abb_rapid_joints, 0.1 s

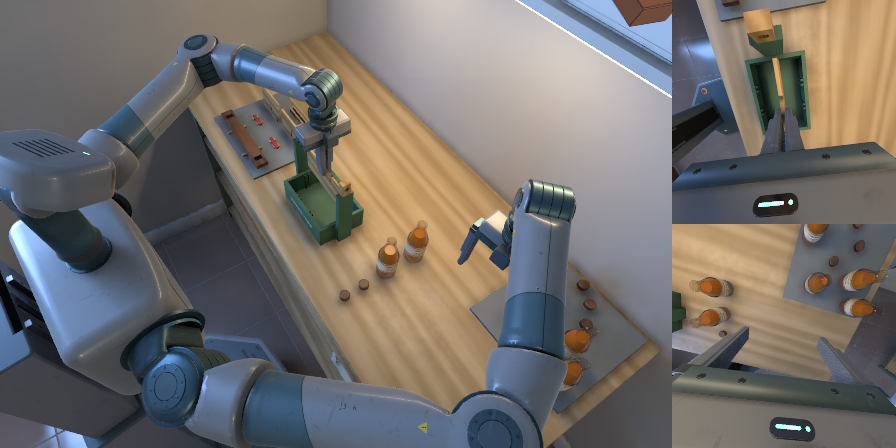R joints 113 53 -101 88 -77 98 -145, 629 -400 268, 0 0 -100, 0 -100 0, 128. L joints 95 28 -85 101 -85 97 -24, 596 101 188, 1 0 -100, 99 -13 1, 5. Torso joints 714. Base. Camera 150 -495 1034, 35 43 -83, 78 -63 0
T_ROB_R: MoveAbsJ [113.1,53.0,-100.9,88.1,-76.6,98.0,-145.3], vmax, fine, tool0;
T_ROB_R: g_MoveTo 128.0;
T_ROB_L: MoveAbsJ [94.9,28.0,-84.6,100.8,-84.9,96.8,-24.2], vmax, fine, tool0;
T_ROB_L: g_MoveTo 4.8;
Set_torso [714.3];
Set_base [0.0,0.0,0.0];

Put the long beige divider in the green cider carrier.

T_ROB_R: MoveAbsJ [113.0,53.0,-100.9,88.0,-76.6,98.0,-145.4], vmax, fine, tool0;
T_ROB_L: MoveAbsJ [93.2,28.6,-85.2,102.4,-86.0,95.7,-23.4], vmax, fine, tool0;
T_ROB_L: g_MoveTo 0.1;
Set_base [0.1,0.1,0.0];
